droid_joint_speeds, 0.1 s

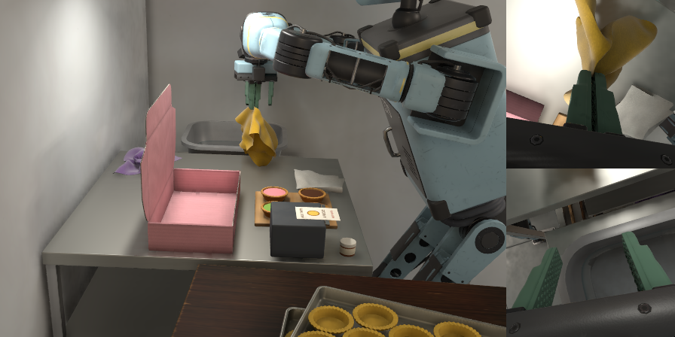R joints 90 74 -61 105 111 -83 -55, 453 -338 146, 1 50 -87, 100 -9 -4, 60. L joints 124 -9 -90 69 100 -92 3, 468 -124 187, 2 1 -100, -97 -24 -2, 2. Torso joints 434. Base. Camera 460 1451 580, 0 -94 -35, -100 -1 3

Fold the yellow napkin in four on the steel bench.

[0.00, 0.01, 0.00, 0.01, 0.00, 0.00, 0.00, 0.45, -0.03, 0.02, -0.01, -0.50, -0.17, -0.03, -0.48, 1.00, 0.000, 0.000, 0.000, 0.00]
